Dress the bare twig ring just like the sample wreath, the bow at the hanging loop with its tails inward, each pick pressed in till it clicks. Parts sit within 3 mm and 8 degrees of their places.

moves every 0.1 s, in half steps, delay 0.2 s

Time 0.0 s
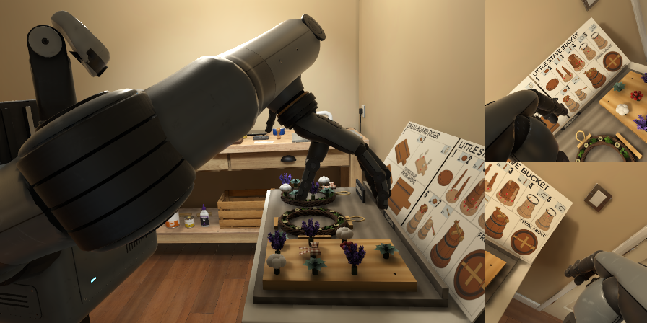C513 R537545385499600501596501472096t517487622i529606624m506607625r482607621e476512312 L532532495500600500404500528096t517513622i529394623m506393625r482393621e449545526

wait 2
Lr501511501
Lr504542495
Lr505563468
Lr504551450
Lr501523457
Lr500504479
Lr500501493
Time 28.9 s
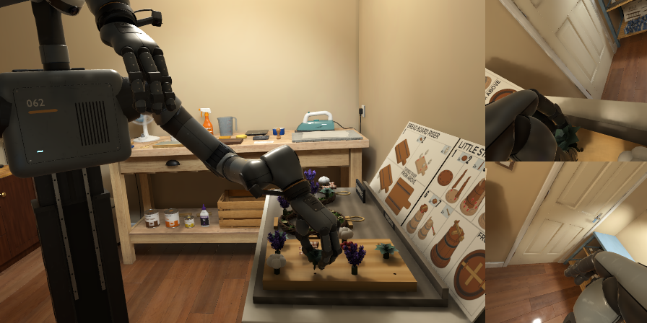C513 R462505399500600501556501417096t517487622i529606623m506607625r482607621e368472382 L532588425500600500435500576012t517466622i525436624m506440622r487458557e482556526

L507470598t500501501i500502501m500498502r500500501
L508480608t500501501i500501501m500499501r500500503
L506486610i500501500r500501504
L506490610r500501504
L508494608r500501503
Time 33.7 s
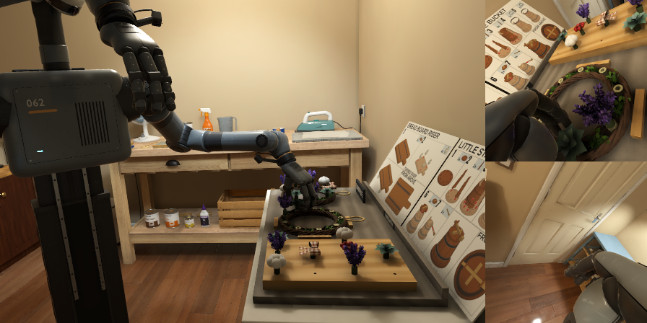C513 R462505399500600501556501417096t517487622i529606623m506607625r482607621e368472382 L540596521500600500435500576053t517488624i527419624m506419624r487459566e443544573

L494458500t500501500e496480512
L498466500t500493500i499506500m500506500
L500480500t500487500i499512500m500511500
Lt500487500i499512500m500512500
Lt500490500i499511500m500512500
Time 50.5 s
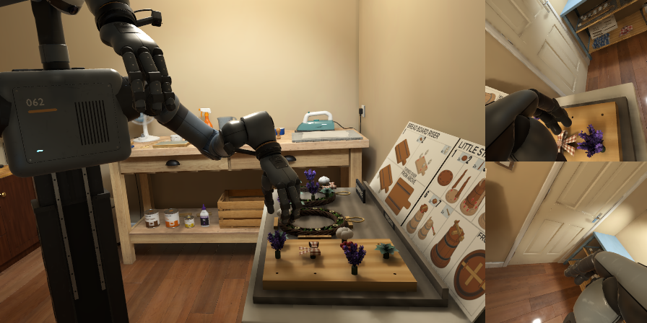C513 R462505399500600501556501417096t517487622i529606623m506607625r482607621e368472382 L515576445500600500456500590056t517490624i527417625m506417624r487460567e475549550

hold
hold
L496518494
L494538488
L496558492
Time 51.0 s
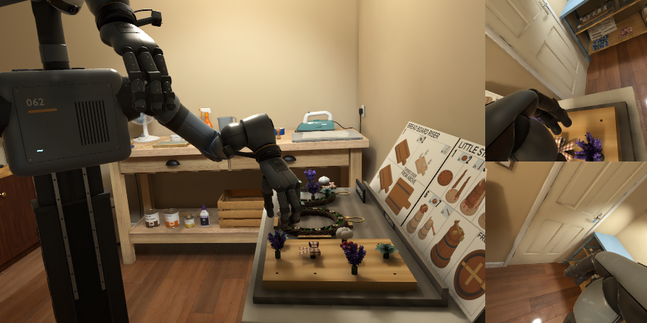C513 R462505399500600501556501417096t517487622i529606623m506607625r482607621e368472381 L515579444500600500456500590056t517490624i527417625m506417624r487460567e475550549

L500570498
L500568502500502500500
L500554502
L500538502
L498526500
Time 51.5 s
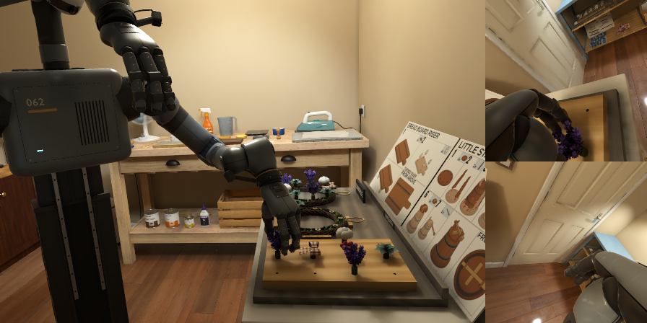C513 R462505399500600501556501417096t517487622i529606623m506607625r482607621e368472381 L515594443499600500457500590056t517490624i527417625m506417624r487460567e471554549

L500512500
hold
hold
Lt500497500i500503500m500503500
Lt500492500i499508500m500508500
Lt500488500i499512500m500512500
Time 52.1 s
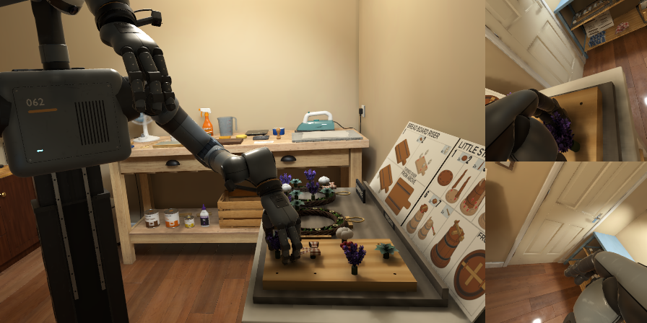C513 R462505399500600501556501417096t517487622i529606623m506607625r482607621e368472381 L515597443500600500457500590054t517488624i527418625m506419624r487460567e470554549

Lt500489500i499512500m500512500
Lt500490500i499512500m500512500
Lt500490500i499512500m500512500
Lt500489500i499506500m500505500
Lt500496500i499506500m500505500
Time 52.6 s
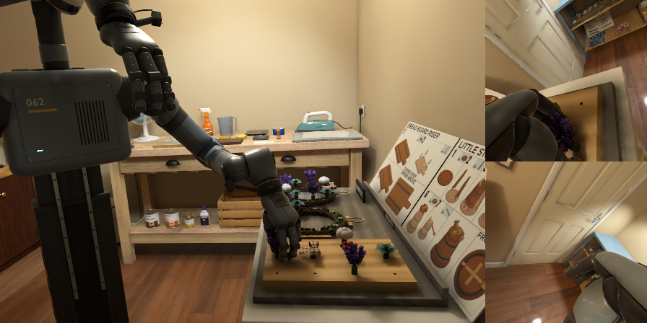C513 R462505399500600501556501417096t517487622i529606623m506607625r482607621e368472381 L515597443500600500457500590019t517472624i525437625m506437625r487460567e470554549

Li500502500m500501500
Lt501492497i499507498m500505498r500500499
Lt502481493i499510496m500508496r500500497
Lt503476490i499512495m500510495
Lt502480492r500500497
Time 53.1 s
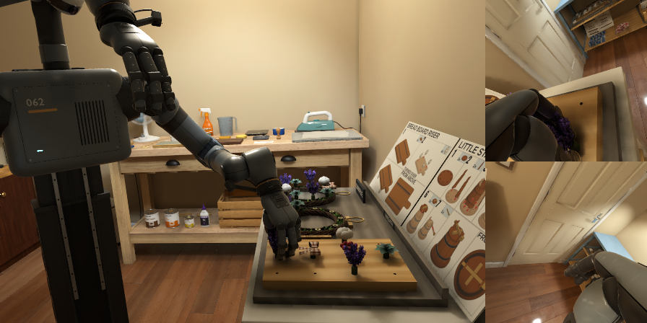C513 R462505399500600501556501417096t517487622i529606623m506607625r482607621e368472381 L515597443500600500457500590004t517464622i525441624m506445622r487460565e470554549

Li499513495m500504498r500500497
Lt503486495i499512496m500501500r500500497
Lt503494499i499508498m500497503r500500497
Lt503498500i499506499m500495503r500500497
L500496500t503500501i500505499
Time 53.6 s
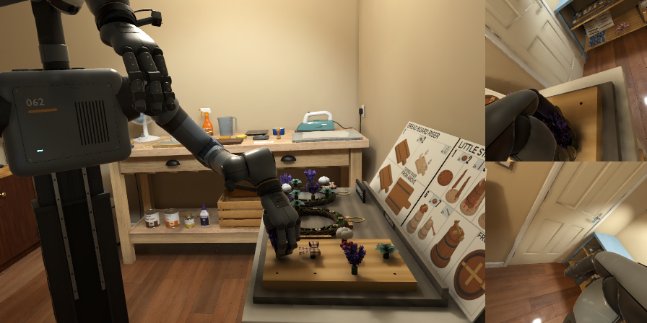C513 R462505399500600501556501417096t517487622i529606623m506607625r482607621e368472381 L515597443500600500457500590001t516462622i525442624m506448621r487459560e470554549

L498482500t502500500i500502499m500496501r500499498
L500466500t501500500m500497501
L504450506i500503500m500499501r500499500
L509440518t500498500m500501501r500500501
L522446545t500496499i500504499m500502500
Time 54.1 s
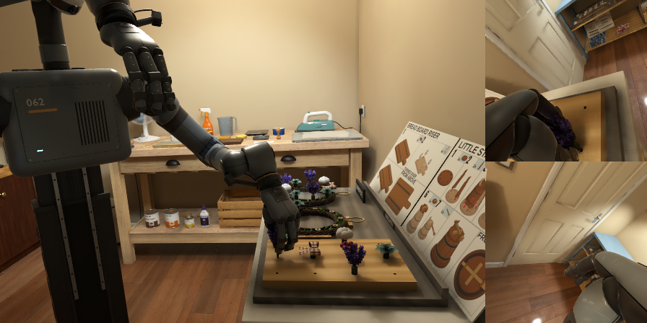C513 R462505399500600501556501417096t517487622i529606623m506607625r482607621e368472381 L515590444500600500457500590006t517465623i524442624m506443623r487459558e472553549

L535460573
L543472589t501497499i500503499
L547480596t501498500r500500501
L549488598
L549494598r500500502
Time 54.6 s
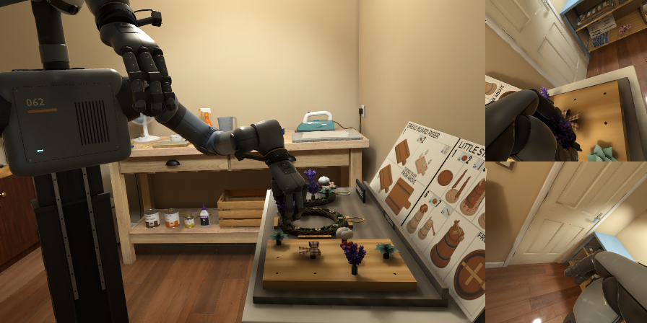C513 R462505399500600501556501417096t517487622i529606623m506607625r482607621e368472381 L526580466500600500457500590005t517465623i524443625m506445623r487459559e468544561

L549496598t501498500m500499501
L549498598t500499500i500502500r500500502
L549498598
L547498598i500501499r500501502
L547500598t500499500i500501499r500501502
